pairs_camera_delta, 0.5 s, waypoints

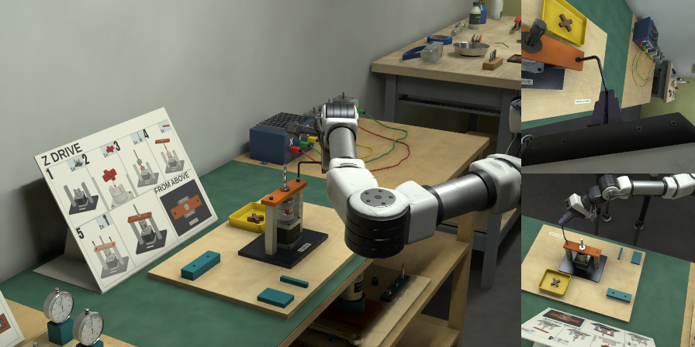R 150 -27 1686, 0 34 94, 1 -94 34, 3. Base. Camera 761, 0 -94 -35

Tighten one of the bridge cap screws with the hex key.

position x=-1 y=+6 z=+1 rotation rx=+0.2 ry=+0.0 rz=+0.0 grip=-3 | base forward=+0 left=+0 turn_left=+0.0
